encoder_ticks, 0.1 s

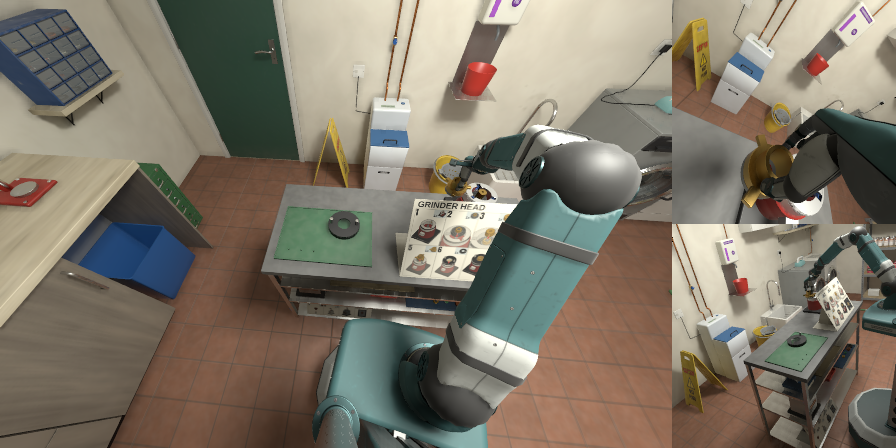R joints 9 34 92 17 0, 696 -80 214, -1 0 -100, 99 -15 -1, 28, tips 16 17 124, 15 75 125, 6 45 63. Torso joints 705. Base. Camera 10 192 796, 55 15 -82, 27 -96 0
2145,2430,3097,2247,2049,28,16,17,124,15,75,125,6,45,63,705,0,0,2048

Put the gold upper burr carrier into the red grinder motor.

2194,2475,3014,2284,2047,12,17,38,120,17,55,120,7,45,63,705,0,0,2048
